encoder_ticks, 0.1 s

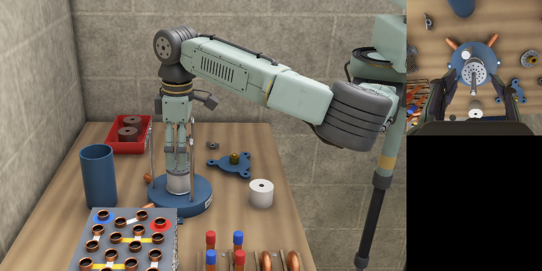R joints -71 104 78 106 -107 -98 -36, 674 132 116, 0 0 -100, -2 -100 0, 73. Torso joints 618. Base. Camera 563 933 568, 6 -89 -45, -100 -7 0
1235,3228,2931,3253,836,935,1636,73,618,0,0,2048

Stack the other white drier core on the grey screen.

1243,3271,2891,3211,789,897,1650,73,618,0,0,2048
